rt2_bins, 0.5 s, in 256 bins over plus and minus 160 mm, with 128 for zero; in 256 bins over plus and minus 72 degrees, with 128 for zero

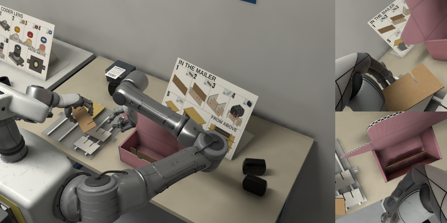R 482 62 233, -41 70 -59, 29 -51 -81, 5, tips 16 35 134, 17 65 135, 7 47 80, -11 43 71. L 523 275 128, 21 -12 -97, -86 44 -24, 57, tips 13 -14 134, 26 -86 135, 7 -87 135, -11 -45 63. Base. Camera -267 -675 1257, 61 40 -68, 53 -85 -1

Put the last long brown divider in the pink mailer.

0 128 128 128 128 128 128 245 128 128 128 128 128 128 128 128 128 128 128 128 103 43 171 118 109 86 152 128 128 128 128 128 128 128 128 128 128 128 128 128 128 128
